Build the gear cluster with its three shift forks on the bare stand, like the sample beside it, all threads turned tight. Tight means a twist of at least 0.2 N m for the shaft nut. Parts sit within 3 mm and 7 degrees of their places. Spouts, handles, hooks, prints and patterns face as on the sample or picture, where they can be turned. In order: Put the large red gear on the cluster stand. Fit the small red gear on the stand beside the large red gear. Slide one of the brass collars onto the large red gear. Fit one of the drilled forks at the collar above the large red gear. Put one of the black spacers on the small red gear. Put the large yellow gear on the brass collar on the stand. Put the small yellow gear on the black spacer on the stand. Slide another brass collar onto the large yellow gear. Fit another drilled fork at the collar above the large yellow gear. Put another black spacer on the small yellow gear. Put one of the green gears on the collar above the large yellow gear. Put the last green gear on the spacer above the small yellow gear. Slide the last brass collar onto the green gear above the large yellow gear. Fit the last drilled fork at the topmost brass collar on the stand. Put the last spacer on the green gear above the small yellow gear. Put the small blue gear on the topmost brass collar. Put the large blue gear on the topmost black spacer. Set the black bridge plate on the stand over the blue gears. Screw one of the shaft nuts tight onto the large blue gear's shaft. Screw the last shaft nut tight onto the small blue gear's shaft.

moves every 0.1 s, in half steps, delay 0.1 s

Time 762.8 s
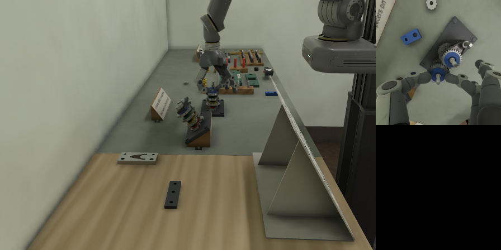C523 R522618618500600500587500550029t500472658i530595676m500525660r470595676e553478556

Rt500505498m500492496
R500496500t500502499m500497499
R500482500t500499500m500501500
R498464494500498500500t500498500m500502500
R496450478500490500500t500493500i500509496m500508500r500508496
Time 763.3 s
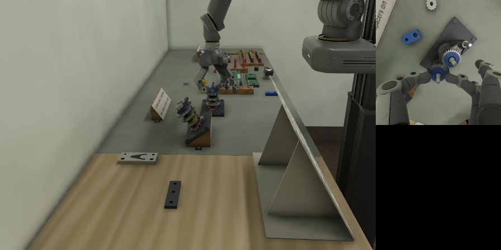C523 R522615618500600500587500550028t500472658i530595676m500524660r470595676e555475555

R491446461500482500500t500494500i500519490r500519490
R485458439500474500500i500520488r500520488
R482476427500466500500i500516489r500516489
R480486422499462498500i500513490r500511491
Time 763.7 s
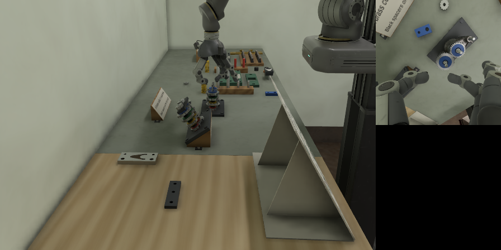C523 R519605607500600500578500563041t500467658i530613666m500531660r470613666e564468549

R480486422499464498500i500509493r500509493
R482486421500464500500i500506495r500506495
R482488421498464501500r500504497
R480488422498464501500
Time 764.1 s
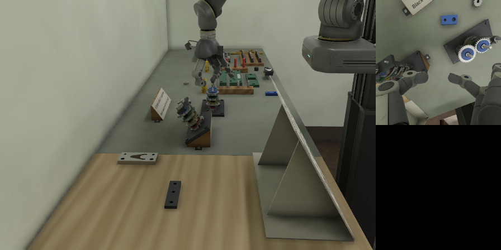C523 R515602590500600500557500582042t500466658i530623658m500532660r470623658e571465543

R481488424500464500500i500501499
R482488421500464500500
R482486421500464500500e518498476
R480488422499464498500e517500476
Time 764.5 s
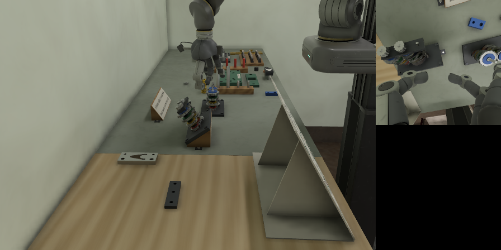C523 R511600572500600500532500595042t500466658i530624657m500532660r470625657e576464538

R480488422497464499500e514500482
R481488424498464501500
R483488423500464500500
R482488421500464500500
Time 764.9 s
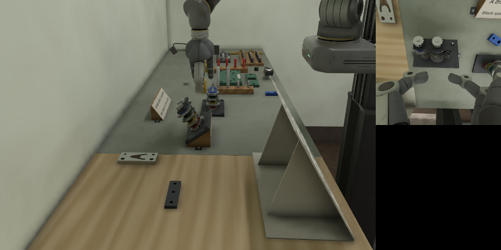C523 R506597555500600500504500600042t500466658i530624657m500532660r470625657e579464533

R480488422498464501500
R480492422498464501500
R481496424500464500500
R481500424500464500500
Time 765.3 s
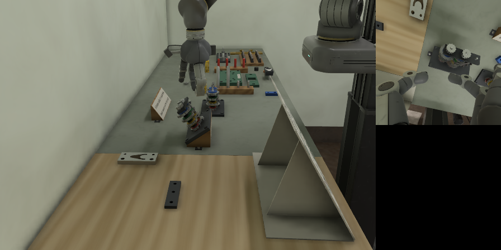C523 R502595538500600500476500597042t500466658i530624657m500532660r470625657e580466530

R482506421498464501500
R482514421498464501500
R481520424500464500500
R483526423500464500500
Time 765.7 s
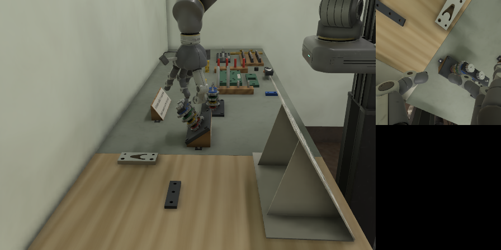C523 R498597520500600500450500586042t500466658i530624657m500532660r470625657e577471525

R481532424498464501500
R480540422498466501500
R481548424498466501500
R483552423498464501500
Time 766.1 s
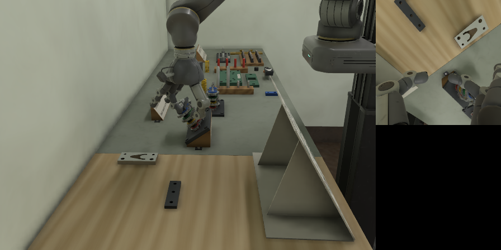C523 R494605503500600501428500569042t500466658i530624657m500532660r470625657e572481520

R481554424498464501500
R480554422498464501500
R480554422498464501500
R481554424499464503500e481576473
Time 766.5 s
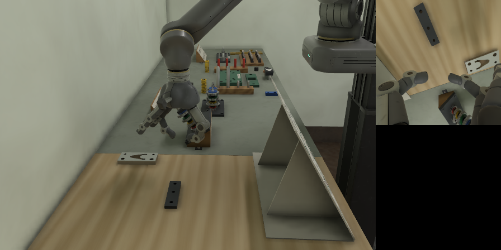C523 R489617485501600500411501546042t500466658i530624657m500532660r470625657e565496515

R481554424499464503500
R484552427498466501500
R483548434498470501500
R484542448498476501500
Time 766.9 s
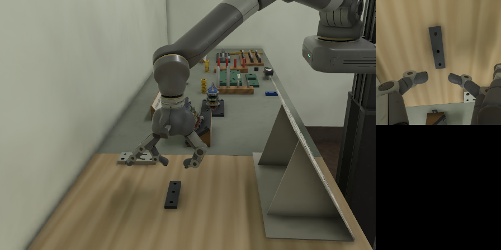C523 R486628469501600501402501521042t500466658i530624657m500532660r470625657e561516511

R488538459498482501500
R492528475499488503500
R497520488499494503500
R499510496
